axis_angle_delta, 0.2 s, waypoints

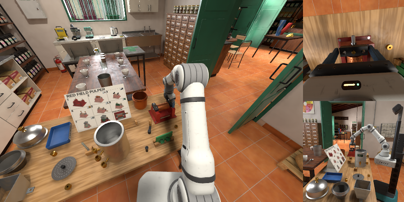R 672 8 117, 7 -17 -98, -92 -40 0, 96. Base. Camera 8 152 719, 75 2 -66, 2 -100 0

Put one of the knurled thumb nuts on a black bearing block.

position: -0.1 0.0 0.1; rotation: 0.67 0.36 0.65 0.8
base: 0.0 0.0 0.0
